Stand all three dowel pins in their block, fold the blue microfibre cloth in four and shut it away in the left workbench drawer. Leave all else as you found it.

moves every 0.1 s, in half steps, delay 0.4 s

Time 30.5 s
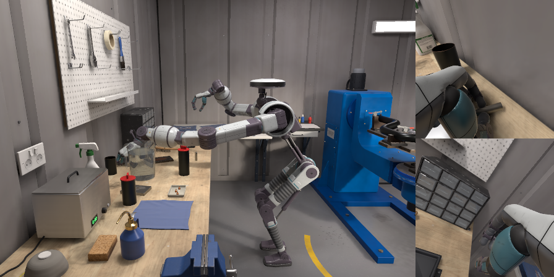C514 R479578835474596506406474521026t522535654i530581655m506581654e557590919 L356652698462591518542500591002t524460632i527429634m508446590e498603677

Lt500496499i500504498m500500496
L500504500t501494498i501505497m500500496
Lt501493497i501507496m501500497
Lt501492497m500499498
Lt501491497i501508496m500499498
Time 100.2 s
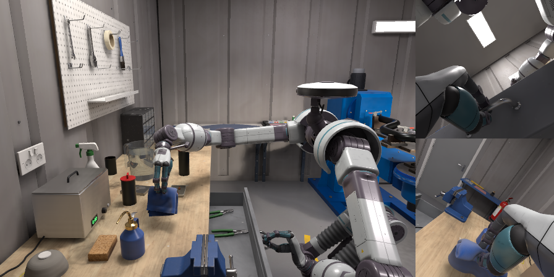C514 R455615511498594465494465406007t522543653i530570655m506569654e523595640 L560676517401487504488599501000t522452652i530437654m506436653e620648419

R538500477
R558502468
R567502464498498501500e504502514
R576502459e502496510
R577502456498498501500e501494506
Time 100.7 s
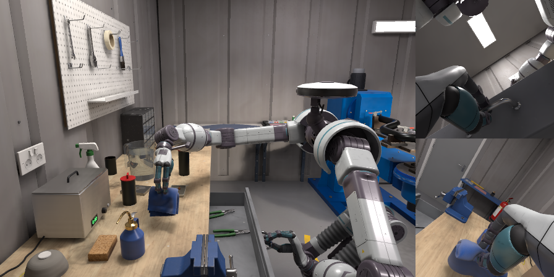C514 R457615509498594465494465406007t522543653i530570655m506569654e523595640 L561676517401487504487599501000t522451652i530437654m506436653e621648419

R579502455
R580502457
R580502457
R580504457497498499500e498490494
R579504455
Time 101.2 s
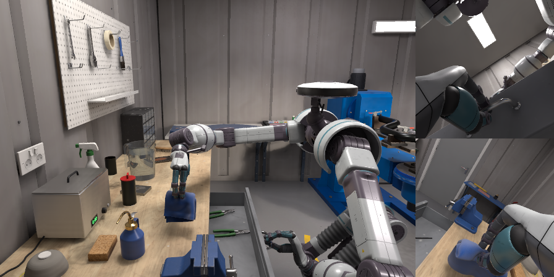C514 R475616499498594465495465407007t522543653i530571655m506569654e523595642 L561676517401487504487599501000t522451652i530437654m506436653e621648419

R580506457498498501500
R578518458
R572530460e498504481
R566544465497500499500e499512483
R558556468e501520487
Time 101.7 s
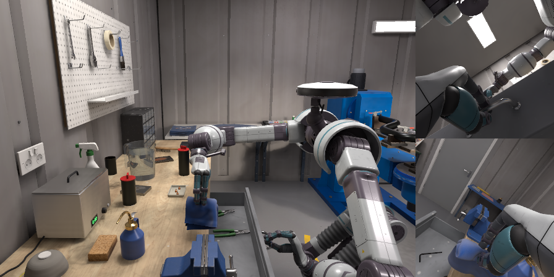C514 R496616488498593464496464407007t522543653i530571655m506569654e523592641 L561676517401487504487599501000t522451652i530437654m506436653e621648419

R549572477
R540578481
R531584487
R524584490
R522586495e510548498
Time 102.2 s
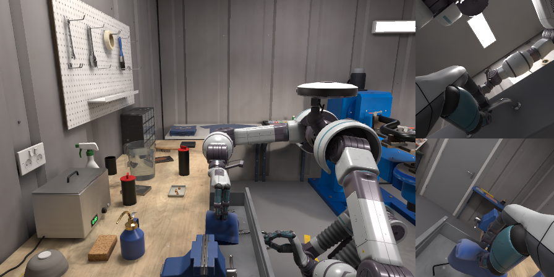C514 R513627478498593463496463407007t522543653i530571655m506569654e522594636 L561676517401487504487599501000t522451652i530437654m506436653e621648419

R520586502501500502500
R518584516503500501500
R512580532506498499500
R507572547509500501500
R504566555509500501500e510514539
